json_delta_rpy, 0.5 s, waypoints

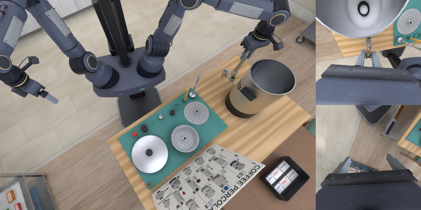R 250 -359 294, 0 0 -100, 64 77 0, 110. L 291 583 272, 0 0 -100, 5 -100 0, 20. Base. Camera 680 55 872, -40 8 -91, 27 96 -3

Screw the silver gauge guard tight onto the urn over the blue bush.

{"right": {"position": {"x": 0.1, "y": 0.0, "z": 0.0}}, "left": {"position": {"x": 10.3, "y": 0.9, "z": -5.4}, "grip": 0.00}}
